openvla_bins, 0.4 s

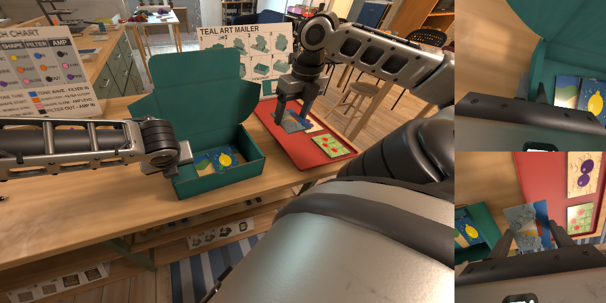R 185 -99 490, 0 69 73, 95 -23 22, 74. L -155 42 480, -18 29 94, 93 -25 25, 9. Base. Head -42 46. Camera 399, 0 -70 -72

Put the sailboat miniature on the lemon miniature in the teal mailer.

70 147 91 128 127 126 157 128 128 128 128 128 128 0 128 128 128 128 128
